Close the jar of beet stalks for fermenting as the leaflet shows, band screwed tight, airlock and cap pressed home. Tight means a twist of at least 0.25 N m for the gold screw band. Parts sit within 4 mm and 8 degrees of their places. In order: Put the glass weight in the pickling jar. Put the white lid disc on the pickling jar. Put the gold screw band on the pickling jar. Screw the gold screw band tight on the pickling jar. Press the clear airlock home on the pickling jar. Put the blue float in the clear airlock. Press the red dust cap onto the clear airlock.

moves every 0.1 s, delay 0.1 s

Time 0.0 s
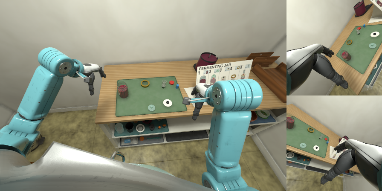C553 R549597318500600500525500597096t515488623i521606624m504606625e555605251 L443602351500600500475500403096t515512623i521394624m504394625e399593279

hold
B502500504
B506501513
B511503525
B517504538
B522505549
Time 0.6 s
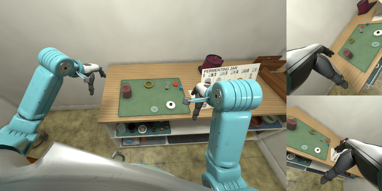C552 R549597318500600500525500597096t515488623i521606624m504606625e555605250 L443602351500600500475500403096t515512623i521394624m504394625e400593280

B526506558
B529507565
B531508571
B533509574
B533509574
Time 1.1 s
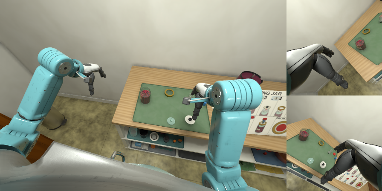C553 R549597318500600500525500597096t515488623i521606624m504606625e556605248 L443602351500600500475500403096t515512623i521394624m504394625e401593280

B532508573
B530507569
B528507563
B524506555
B520505545
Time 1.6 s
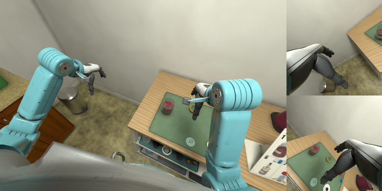C553 R549597318500600500525500597096t515488623i521606624m504606625e556605248 L443602351500600500475500403096t515512623i521394624m504394625e400593280

B515503534
B509502522
B504501509
hold
hold
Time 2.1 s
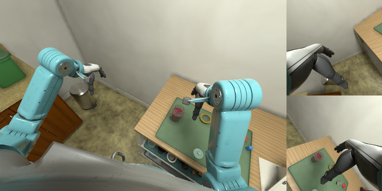C553 R549597318500600500525500597096t515488623i521606624m504606625e556605251 L443602351500600500475500403096t515512623i521394624m504394625e400593279

hold
hold
hold
R500501500 L500501500
R500506500e497506500 L500506500e497504500
R500514500e496514500 L500514500e495510501
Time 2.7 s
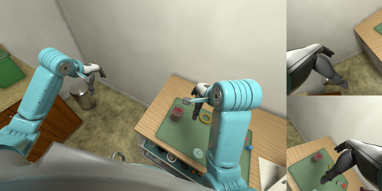C553 R549597318500600500525500597096t515488623i521606624m504606625e555605251 L443602351500600500475500403096t515512623i521394624m504394625e399593279

R500521500e495521499 L500521500e495517501
R500526500e496524497 L500526500e495519499
R500527500e496524496 L500527500e496520498
R500524500e497523499 L500524500e497520500
R500522500e497522501 L500522500e497520501
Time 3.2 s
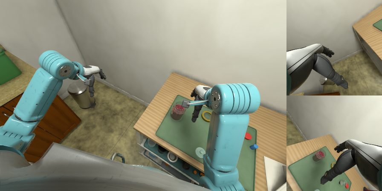C553 R549599316500600500525500597096t515488623i521606624m504606625e553605248 L443604350500600500475500403096t515512623i521394624m504394625e397591278

R500522500e497522502 L500522500e497519501
R500522500e497522501 L500522500e497519501
R500521500e496522501 L500521500e497519501
R500521500e496522501 L500521500e497519501
R500522501499500500500e497522502 L500520500e496518502
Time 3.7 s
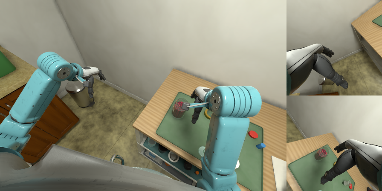C553 R549599315500600500525500597096t515488623i521606624m504606625e551605247 L443604348500600500475500403096t515512623i521394624m504394625e395589276

R500521501e499521504 L500518500e495517503
R500515501e500518507 L500512500e495514505
Le496506504
R500501500
hold
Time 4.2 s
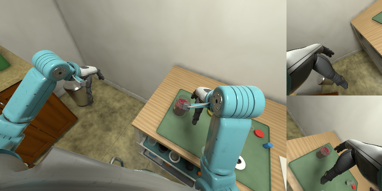C553 R548597313500600499525501597096t515488623i521606624m504606625e550606247 L442601346500600500475500403096t515512623i521394624m504394625e392588276

hold
hold
hold
Rm500499500
Ri498500500m500485500
Ri496500500m500453485
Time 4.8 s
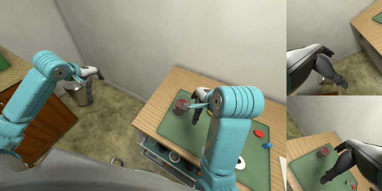C553 R548598313500600499525501597096t515488623i521606624m504602625e550606247 L442602346500600500475500403096t515512623i521394624m504394625e392588276

Ri495500500m501445465
Rm502459453
Ri498500500m502482464
Rm501495483
Rm501499494
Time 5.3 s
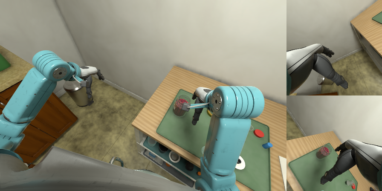C553 R548598313500600499525501597071t515488623i516604624m506544577e550606247 L442602346500600500475500403096t515512623i521394624m504394625e392588276

hold
R502502498500499500500t500505501i500495501e506501498 L505502500500500498500t500498501i500501501m500501500
R506505494500497500500t500511501i500489501e516503494 L516506500499500495500t500489503i500507502m500504501
R510508491500494500500t500512501i500488501e525505488 L528511501498500491500t500497501i500502501m500502500
R513511489500490501500t500513500i500487500e531506483 L539514502497500488500t500501500m500502500
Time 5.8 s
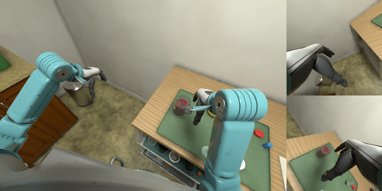C553 R550599312500600499522501597060t515496624i516597625m507544574e553607246 L447604346505600499475500403094t515507625i521398625m504396626e394589276

R513514488500487501500t500512500i500487500e534505478 L544516502496500486500
R513517488500486500500t500513500i500487500e536503474 L547517502496500485500
R514519487500486500500t500505500i500496500e540500469 L547517502497499484500
R516522484500485501500t501516499i501485499m500500498e543497463 L547518501497499484500
R518525483500484501500t500503500i500497500m499500500 L547519501496500484500
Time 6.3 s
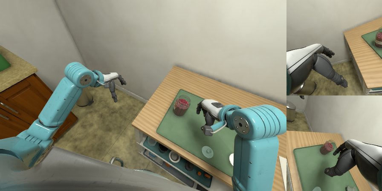C553 R557608305500600499499501600036t515511624i516581625m507544574e571609234 L471612347531595493475500403096t515510624i521397625m504397625e408599277

R518526483500485500500t499503500i499499500 L547518502496500485500
R517526484500486500500t499498500 L547518502496500485500
R517525484500486500500m500500501 L547519502497500484500
R517525483500485500500 L547519502497499484500
R517525483500485501500 L547519502496499485500
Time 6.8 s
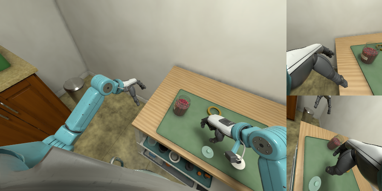C553 R566621296500600499472501596029t515516624i515577625m506544574e585606213 L497621348556582486475500403096t515510624i521397625m504397625e424606274

R516525485500485501500 L548518502496500485500e520502503
R515522487501486500500 L548518501497500484500e510498510
R513520489501488500500 L546519501497499484500e509496513
R511520489500489500500 L546519501496499485500e511494517
R510520490500491500500 L542516501496500486500e511493520
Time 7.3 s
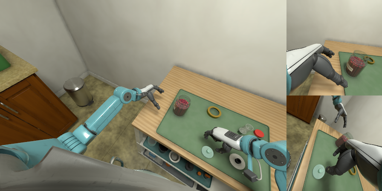C553 R574633289500600500449500586029t515516624i515577625m506544574e594599201 L524630348576562481475500403096t515510624i521397625m504397625e434606277

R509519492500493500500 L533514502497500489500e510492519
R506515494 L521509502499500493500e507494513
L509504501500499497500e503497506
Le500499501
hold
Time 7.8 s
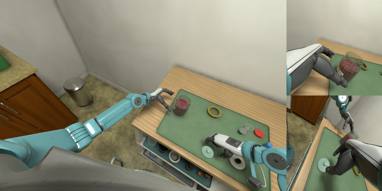C553 R577640286499600500442500581029t515516624i515577625m506544574e596597197 L536635348584550479476500403096t515510624i521397625m504397625e438603285

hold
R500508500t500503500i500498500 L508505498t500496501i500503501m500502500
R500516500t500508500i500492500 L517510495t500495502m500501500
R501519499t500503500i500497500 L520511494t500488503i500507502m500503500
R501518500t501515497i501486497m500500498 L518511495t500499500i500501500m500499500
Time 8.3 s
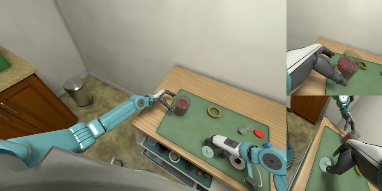C553 R577645286500600500442500581022t515521624i515573625m506544574e594597197 L542638347584550479476500403090t515504625i521401626m504398625e443603285

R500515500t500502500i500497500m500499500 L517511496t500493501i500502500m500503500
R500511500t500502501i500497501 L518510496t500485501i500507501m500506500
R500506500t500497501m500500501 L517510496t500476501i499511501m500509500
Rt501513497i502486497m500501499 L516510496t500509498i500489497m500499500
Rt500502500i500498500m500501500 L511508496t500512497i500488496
